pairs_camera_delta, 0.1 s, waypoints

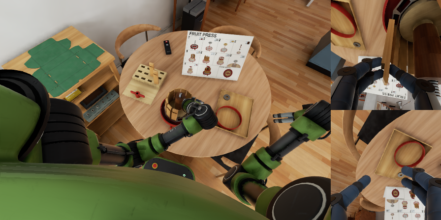R 553 36 667, -3 11 99, -100 8 -4, 55, tips 0 -36 145, 12 36 147, -12 35 147. L 154 -42 760, 31 -21 93, -92 -30 25, 5, tips 0 11 144, 12 -13 147, -12 -9 145. Base. Camera 1619, 0 -43 -90

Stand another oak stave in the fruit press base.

R: position x=-1 y=+0 z=+0 rotation rx=+0.0 ry=-0.1 rz=-0.3 grip=+1 thumb thumb_x=+0 thumb_y=-1 thumb_z=+0 index index_x=+0 index_y=+0 index_z=-1 middle middle_x=+0 middle_y=+0 middle_z=-1 | L: position x=-5 y=+2 z=+10 rotation rx=+0.1 ry=-0.2 rz=+0.1 grip=-5 thumb thumb_x=+0 thumb_y=-19 thumb_z=-9 index index_x=+0 index_y=+23 index_z=-11 middle middle_x=+0 middle_y=+13 middle_z=-6 | base forward=+0 left=+1 turn_left=+0.1
